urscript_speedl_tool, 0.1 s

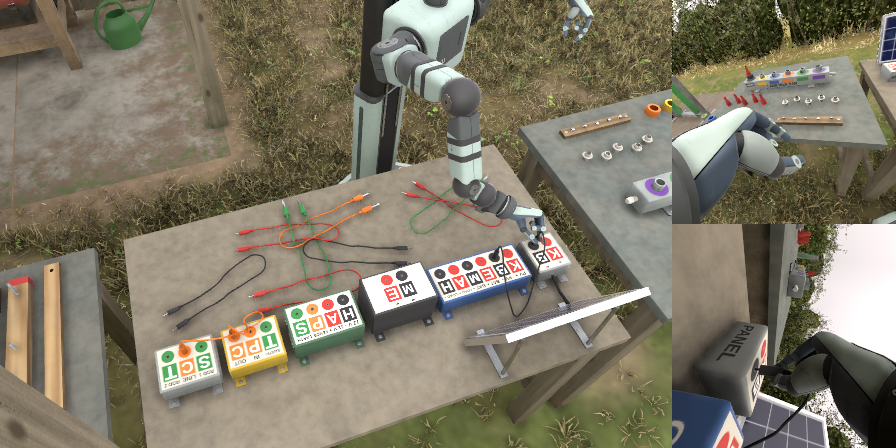R 539 1153 779, 40 65 -65, 91 -24 33, 0, tips 8 30 104, 13 46 106, 6 38 52, -9 36 47. L 747 987 1446, -31 84 -44, -82 0 57, 14, tips 13 -20 104, 13 -58 105, 6 -37 62, -9 -34 55. Base. Camera 1238, 0 81 58, 100 0 0

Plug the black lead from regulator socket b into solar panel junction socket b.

speedl(in_tool([-0.004, -0.002, -0.001, 0.04, -0.02, -0.05]), a=5) # right
rq_move(255) # right
set_thumb([-0.015, -0.036, 0.005]) # right
set_index([-0.006, 0.030, 0.002]) # right
set_middle([0.000, 0.000, 0.000]) # right
set_ring([0.000, 0.000, 0.000]) # right
speedl(in_tool([0.000, 0.000, 0.000, 0.00, 0.00, 0.00]), a=5) # left
rq_move(211) # left
set_thumb([0.000, 0.000, 0.000]) # left
set_index([0.000, 0.000, 0.000]) # left
set_middle([0.000, 0.000, 0.000]) # left
set_ring([0.000, 0.000, 0.000]) # left
set_base([0.000, 0.000, 0.00])
